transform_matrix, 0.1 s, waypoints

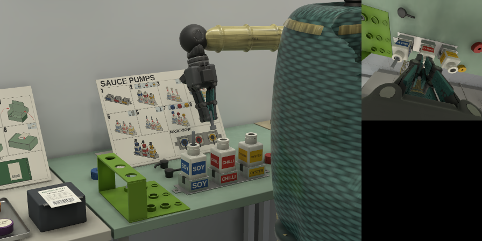R 586 17 195, -35 0 -94, -7 -100 2, 8. Camera -858 918 660, 84 -47 -27, -49 -87 -1
matrix: 0.933 -0.068 -0.353 0.586 -0.072 -0.997 0.002 0.017 -0.353 0.023 -0.935 0.195; gripper: 0.008

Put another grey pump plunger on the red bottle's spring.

matrix: 0.929 -0.013 -0.369 0.592 -0.015 -1.000 -0.001 0.005 -0.369 0.006 -0.930 0.180; gripper: 0.000
